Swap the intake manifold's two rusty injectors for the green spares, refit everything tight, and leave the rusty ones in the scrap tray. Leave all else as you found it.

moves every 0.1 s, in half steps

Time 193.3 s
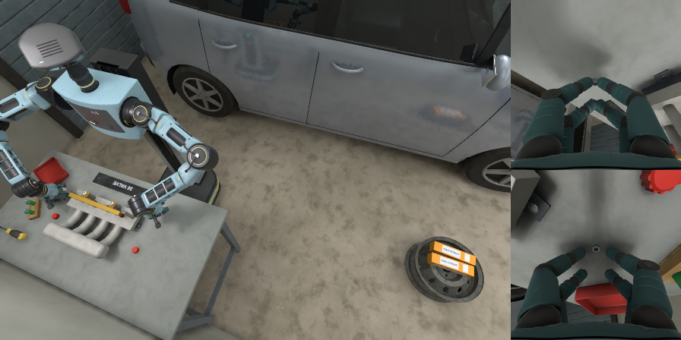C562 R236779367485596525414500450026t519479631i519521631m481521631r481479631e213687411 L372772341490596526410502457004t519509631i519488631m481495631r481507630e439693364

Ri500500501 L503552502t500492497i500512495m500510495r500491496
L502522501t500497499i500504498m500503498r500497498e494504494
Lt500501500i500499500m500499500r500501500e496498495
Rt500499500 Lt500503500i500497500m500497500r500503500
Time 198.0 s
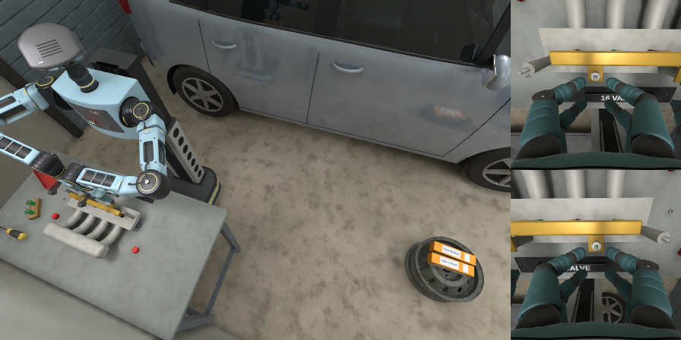C562 R288749363500600500406500534026t518478632i519521631m481521631r481479631e223674397 L323749350500600500406500534027t519522631i519479631m481479631r481521631e399694338

R499538502t500507500i500494500m500496501r500506500 L501538503t500494500i500505500m500505500r500496501
R500528500m500496501 L501526503
Rt500507499i500494500m500495500r500506500 L501514503t500494500i500505500m500505500r500495500
R501504503t500507500i500494500m500494500r500506500 Lt500494500i500505500m500505500r500494500
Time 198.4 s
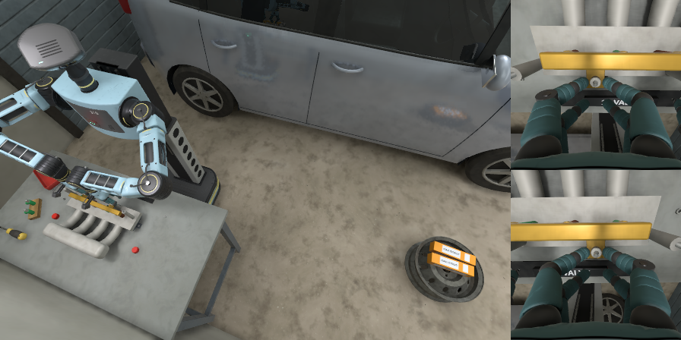C562 R288754362500600500406500535015t518485632i519516632m481518632r481484631e224677397 L324754350500600500406500534017t519516632i519483631m481483631r481518631e399697339

Ri500494500m500494500r500506500 Lt500494500i500505500m500505500r500494500
Rt500506500i500493500m500494500r500506500 Lt500493499i500505500m500505500r500494500
Rt500501499i500498499m500494500r500506500 Lt500495499i500503500m500505500r500494500
Rm500494500r500506500 Lt500499499i500501499m500505500r500494500
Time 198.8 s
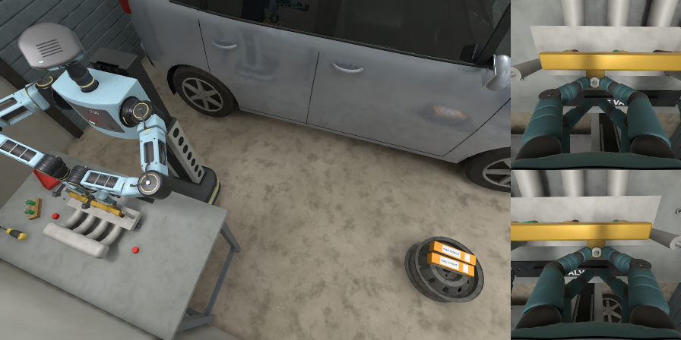C562 R288754362500600499406500535011t518488632i519515633m481511632r481490631e224676397 L323754350500600500406500534010t519512632i519485632m481489631r481511631e399696339

Rm500494500r500506500 Lm500505500r500494500
Rt500504499i500495498m500498499r500502499 L502502501m500505500r500495500
Rt500507498i500490497m500494497r500506497 Lt500497499i500504499m500502499r500498499
Rt500510496i500485494m500489494r500510494 Lt500494498i500509497m500506497r500493496
